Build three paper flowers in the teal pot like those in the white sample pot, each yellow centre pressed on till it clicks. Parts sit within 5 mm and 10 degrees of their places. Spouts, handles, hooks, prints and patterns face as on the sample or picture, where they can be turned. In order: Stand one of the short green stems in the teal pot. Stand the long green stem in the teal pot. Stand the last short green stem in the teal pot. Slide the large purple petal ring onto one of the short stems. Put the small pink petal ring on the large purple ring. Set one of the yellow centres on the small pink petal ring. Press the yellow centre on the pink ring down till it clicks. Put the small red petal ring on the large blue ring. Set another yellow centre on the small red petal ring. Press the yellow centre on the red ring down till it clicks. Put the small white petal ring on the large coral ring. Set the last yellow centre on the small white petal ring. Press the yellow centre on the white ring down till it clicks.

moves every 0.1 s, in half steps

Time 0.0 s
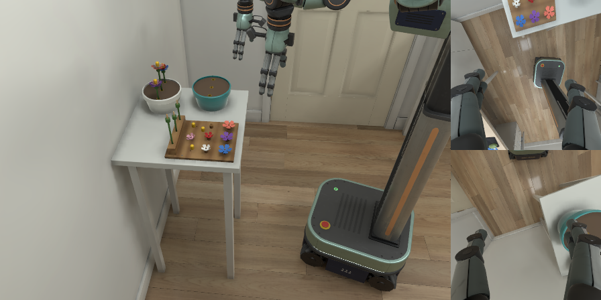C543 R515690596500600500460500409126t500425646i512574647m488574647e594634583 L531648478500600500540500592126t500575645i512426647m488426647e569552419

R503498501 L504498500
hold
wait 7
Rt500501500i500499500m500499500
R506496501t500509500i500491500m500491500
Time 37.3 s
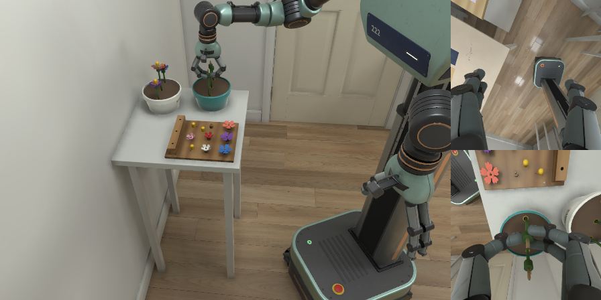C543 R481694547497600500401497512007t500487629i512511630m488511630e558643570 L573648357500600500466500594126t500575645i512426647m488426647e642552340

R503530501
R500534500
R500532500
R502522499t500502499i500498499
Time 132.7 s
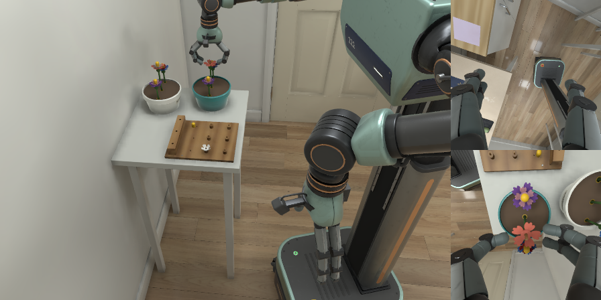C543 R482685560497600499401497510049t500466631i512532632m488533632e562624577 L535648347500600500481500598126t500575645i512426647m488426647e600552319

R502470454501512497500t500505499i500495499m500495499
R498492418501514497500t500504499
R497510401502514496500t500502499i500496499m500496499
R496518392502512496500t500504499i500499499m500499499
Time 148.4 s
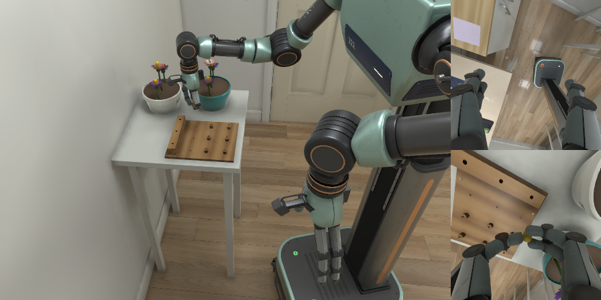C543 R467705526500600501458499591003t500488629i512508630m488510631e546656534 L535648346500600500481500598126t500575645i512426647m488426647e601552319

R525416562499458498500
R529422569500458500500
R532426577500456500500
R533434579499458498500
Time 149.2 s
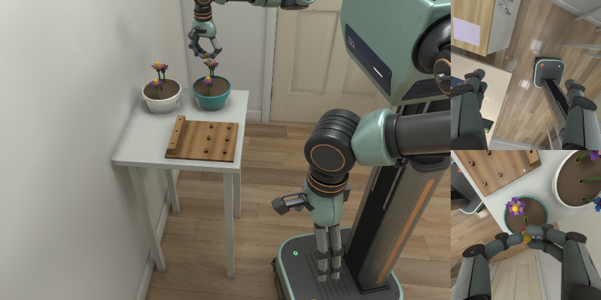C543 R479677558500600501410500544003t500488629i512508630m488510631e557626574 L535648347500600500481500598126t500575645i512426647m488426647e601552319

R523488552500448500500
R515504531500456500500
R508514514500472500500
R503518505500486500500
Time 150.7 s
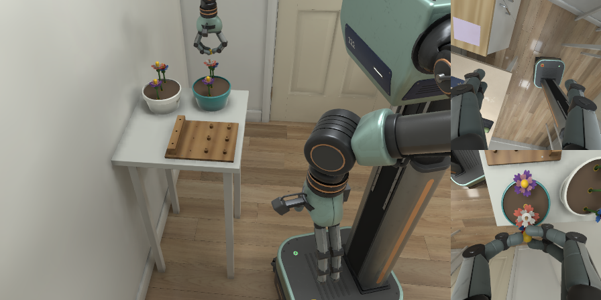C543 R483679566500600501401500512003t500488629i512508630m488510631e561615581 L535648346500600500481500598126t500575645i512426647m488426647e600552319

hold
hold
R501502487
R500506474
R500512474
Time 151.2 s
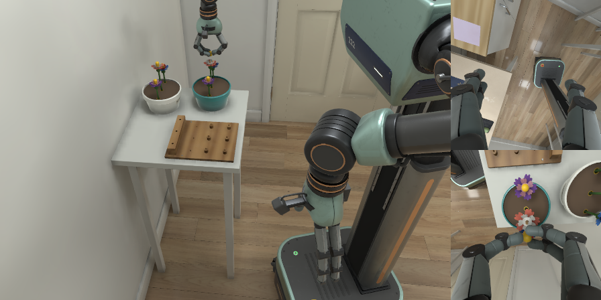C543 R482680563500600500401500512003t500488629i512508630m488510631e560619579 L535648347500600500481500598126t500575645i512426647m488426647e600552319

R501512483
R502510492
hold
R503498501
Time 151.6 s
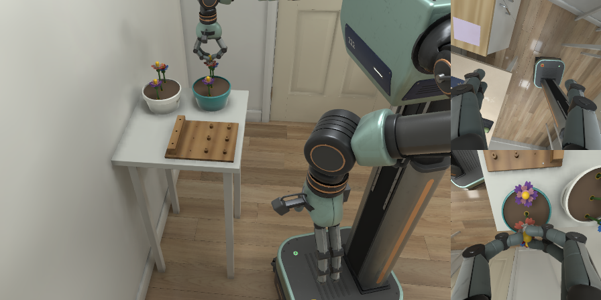C543 R482682561500600501401500512003t500488629i512508630m488510631e560623577 L535648346500600500481500598126t500575645i512426647m488426647e600552319

hold
hold
hold
R503502501
R503508501
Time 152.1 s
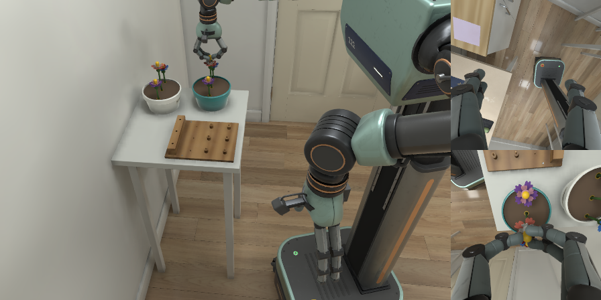C543 R482682561500600501401500512003t500488629i512508630m488510631e560623577 L535648346500600500481500598126t500575645i512426647m488426647e600552319

R503510501
R503508501
hold
R503500498i500499500m500498499
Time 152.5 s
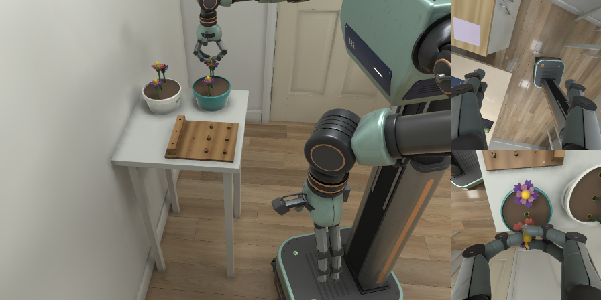C543 R482684561500600501401500512003t500488629i512508630m488510631e560625576 L535648346500600500481500598126t500575645i512426647m488426647e600552319

R502498496t500501500i500499500m500499500
Rt500499500i500501500m500501500
Rt500498500i500502500m500502500
Rt500496500i500504500m500504500
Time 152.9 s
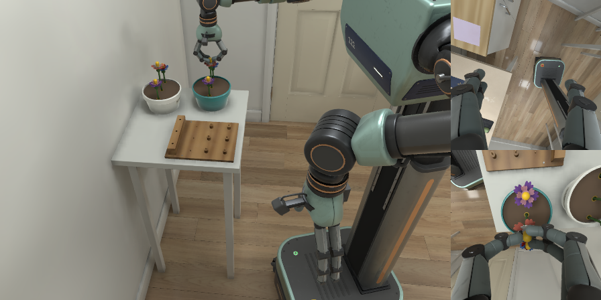C543 R482684561500600501401500512005t500487630i512508631m488510631e560625576 L535648346500600500481500598126t500575645i512426647m488426647e600552319

R503498501t500495500i500505500m500505500
Rt500495500i500510500m500507500
Ri500510500m500507500
hold
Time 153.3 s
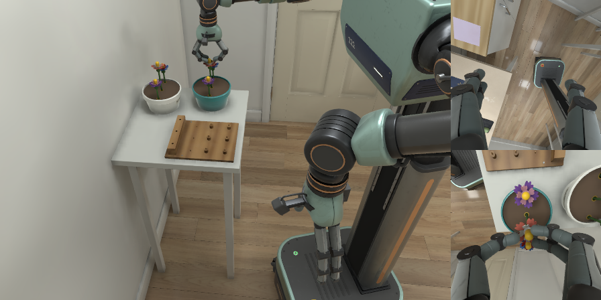C543 R482684561500600501401500512018t500482630i512517631m488517631e560625576 L535648346500600500481500598126t500575645i512426647m488426647e600552319

Ri500502500m500501500
Ri500499500
Ri500498500
R500498500m500499500
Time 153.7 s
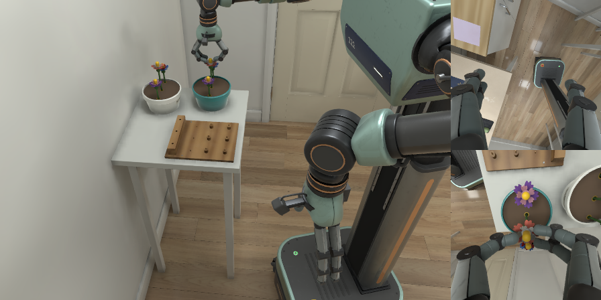C543 R482684561500600501401500512021t500481630i512519631m488519631e560625576 L535648346500600500481500598126t500575645i512426647m488426647e600552319

hold
R500498500
hold
hold
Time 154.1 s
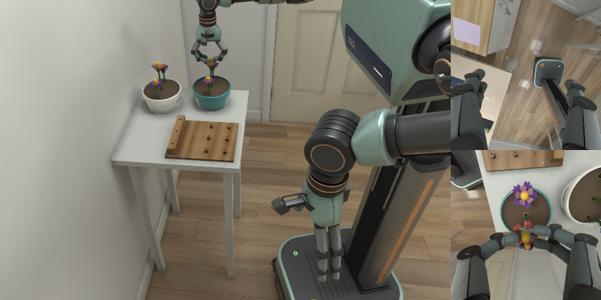C543 R482684561500600501401500512020t500481630i512518631m488518631e560626576 L535648346500600500481500598126t500575645i512426647m488426647e600552319

hold
R503488501i500499500m500499500
R503480501499500498500t500502499i500498499m500498499
R507482503499500494500t500505500i500495500m500495500
R510488505498500489500i500495500m500495500
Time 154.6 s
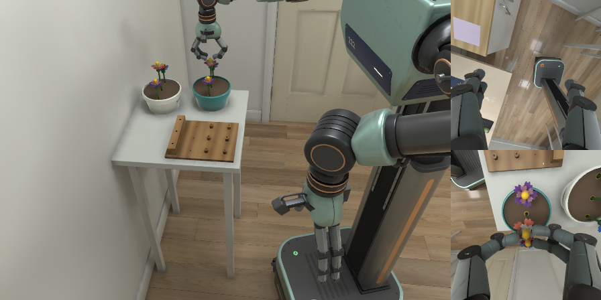C543 R482682561502600500401502512016t500483629i512516630m488516630e559625576 L535648346500600500481500598126t500575645i512426647m488426647e600552319

R508494505498500485500t500504500i500495500m500495500
R503498501499500484500t500503500i500495500m500495500
R501500497499500487500t500503500i500495500m500495500
R502502499499500491500t500503500i500495500m500495500
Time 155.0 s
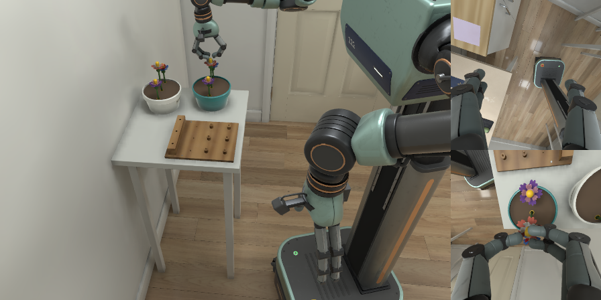C543 R483681561511599499401511512007t500487629i512511630m488511631e554630571 L535648347500600500481500598126t500575645i512426647m488426647e600552319

Rt500504500i500495500m500495500
Rt500504500i500495500m500495500
Rt500504500
Rt500504500
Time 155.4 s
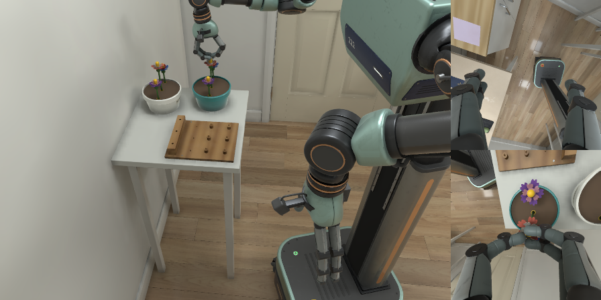C543 R483682561514599499402514512000t500492630i512505631m488505631e554632570 L535648347500600500481500598126t500575645i512426647m488426647e601552319

R502500499t500501499i500499499m500498499
R502504499t500501499i500498499m500498499
R502510499t500501499
R503512501
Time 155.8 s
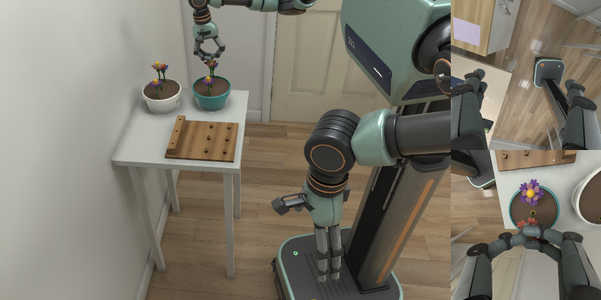C543 R483683561514599499402514512000t500493629i512504630m488503630e554632569 L535648346500600500481500598126t500575645i512426647m488426647e600552319

R504512502
R504514502t500501499
R506520501
R506524501
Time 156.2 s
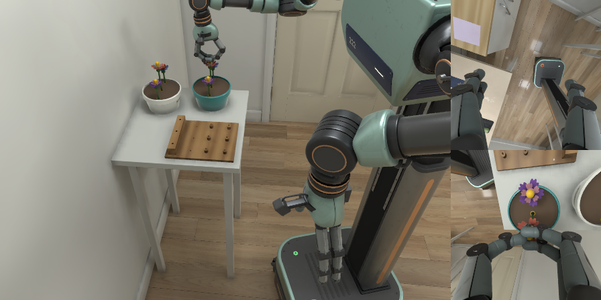C543 R483684561513599499402513512000t500493629i512501628m488501628e554633569 L536648346500600500481500598126t500575645i512426647m488426647e600552319

R507528503
R505532504
R506534506
hold
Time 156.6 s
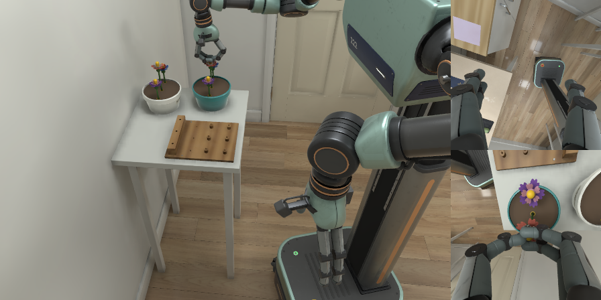C543 R483685561513599499402513512000t500492628i512500626m488500626e554633569 L536648346500600500481500598126t500575645i512426647m488426647e600552319

hold
R503534505
hold
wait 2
R505524504
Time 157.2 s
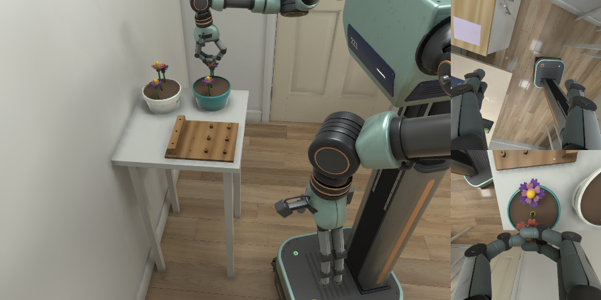C543 R483685561512599499401512512000t500491628i512500626m488500626e554633569 L536648346500600500481500598126t500575645i512426647m488426647e600552319

R506514501
R504504502
R503498501
R504494500
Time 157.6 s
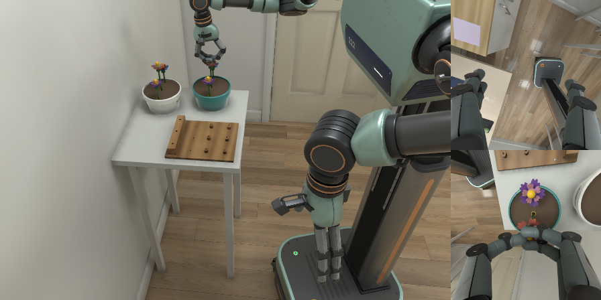C543 R483684561514599499402514512000t500493629i512501628m488501628e554633569 L535648346500600500481500598126t500575645i512426647m488426647e600552319

R504494500
R504492500
R503492498
R502490499
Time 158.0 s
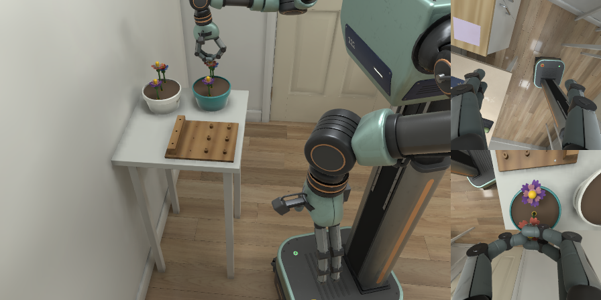C543 R484683561514599499402514512000t500493629i512502629m488502630e554632570 L535648346500600500481500598126t500575645i512426647m488426647e601552319

R503488501
R503482501500500504500
R504474502501500509500
R502460503501500513500t500494503i500508504m500508504
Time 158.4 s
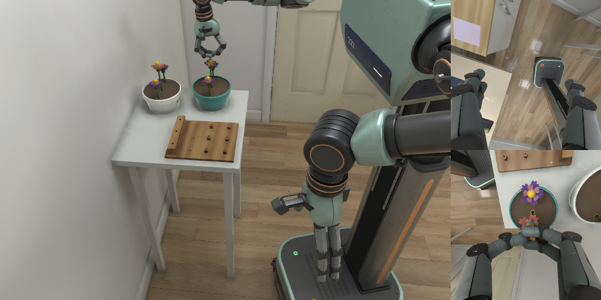C543 R483679561510599499401510512000t500493629i512502629m488502630e556628573 L535648346500600500481500598126t500575645i512426647m488426647e600552319

R502454503501500513500t500481506i500523508m500524508
R500450504500500512500t500470508i500533508m500533508
R497452507501500509500t500474506i500528506m500528506
R496458505500500507500m500517502
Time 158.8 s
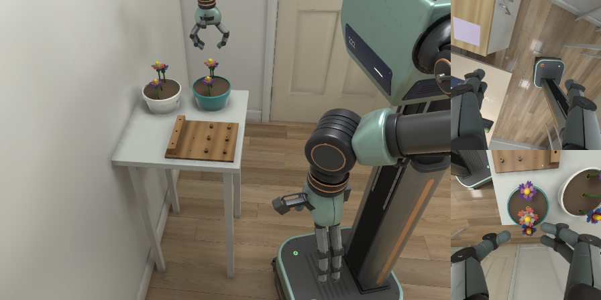C543 R482669562502600500401502512051t500465637i512533639m488533639e559614581 L536648347500600500481500598126t500575645i512426647m488426647e600552319

R498468504499500506500
R499480503t500498500i500503500
R503492501
hold
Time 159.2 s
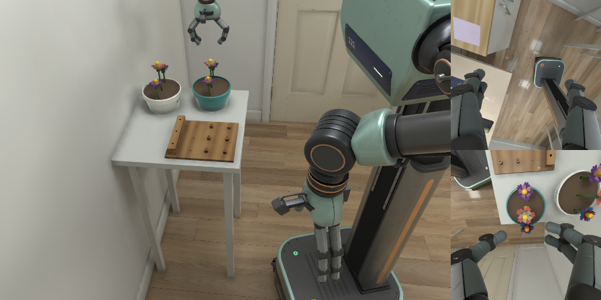C543 R482666563500600500401500512059t500461638i512538639m488538639e559607583 L535648346500600500481500598126t500575645i512426647m488426647e600552319

hold
hold
hold
hold
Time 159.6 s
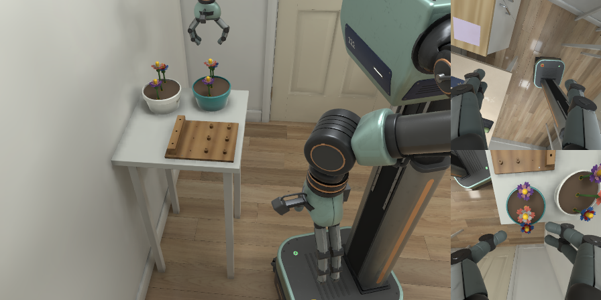C543 R482666563500600500401500512059t500461637i512538639m488538639e559607583 L535648347500600500481500598126t500575645i512426647m488426647e600552319

hold
hold
hold
hold
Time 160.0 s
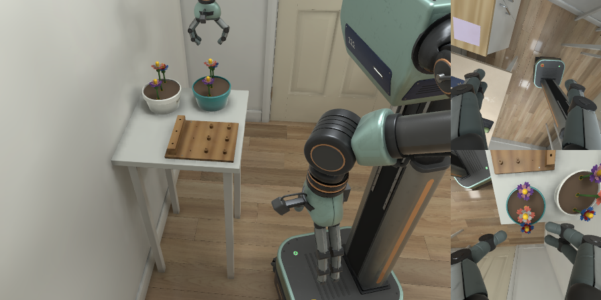C543 R482666563500600500401500512059t500461637i512538639m488538639e559607583 L535648346500600500481500598126t500575645i512426647m488426647e600552319

done
